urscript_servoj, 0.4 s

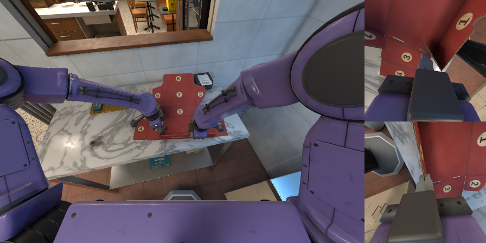R joints 151 -13 23 122 16 -16 -75, 421 -58 66, 17 15 -97, 98 5 18, 2. L joints 129 24 35 111 -42 -49 -4, 457 117 57, 0 -13 -99, -94 -34 4, 0. Torso joints 806. Base. Head 0 55. Camera 122 0 611, 57 0 -82, 0 -100 0
servoj([2.6406, -0.2225, 0.4044, 2.1303, 0.2765, -0.2861, -1.3022]) # right
rq_move(248) # right
servoj([2.2568, 0.4203, 0.6050, 1.9343, -0.7283, -0.8563, -0.0727]) # left
rq_move(255) # left
set_torso([0.806])
set_base([0.000, 0.000, 0.0000])
set_head([-0.0005, 0.9614])

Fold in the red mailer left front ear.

servoj([2.6291, -0.2223, 0.4018, 2.1202, 0.2739, -0.2954, -1.3060]) # right
rq_move(255) # right
servoj([2.2500, 0.3711, 0.6820, 1.9605, -0.7558, -0.8597, -0.0920]) # left
set_base([0.000, 0.000, -0.0004])
